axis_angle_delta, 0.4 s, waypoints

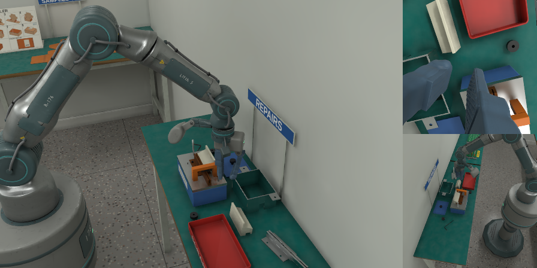R 599 25 164, -1 -1 -100, -93 37 1, 22. Base. Camera 438 -901 898, 9 84 -53, 99 -13 -3

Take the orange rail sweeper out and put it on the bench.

position: -2.9 6.9 1.0; rotation: 0.00 -0.01 -1.00 36.4; gripper: 2.5
